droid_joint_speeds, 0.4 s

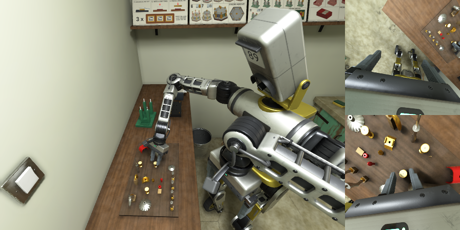R joints 84 66 -114 111 -117 46 34, 433 -280 59, 32 13 -94, 37 -93 0, 35. L joints 119 40 -91 107 117 -100 69, 379 140 378, 0 0 -100, 0 -100 0, 110. Torso joints 477. Base. Camera 596 275 809, -36 -71 -61, -88 47 -3

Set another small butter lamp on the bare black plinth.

[-0.06, -0.08, -0.09, -0.10, -0.09, -0.13, 0.07, 0.68, 0.00, 0.00, 0.00, 0.01, -0.01, 0.01, 0.00, 0.00, 0.003, 0.000, 0.000, 0.000]
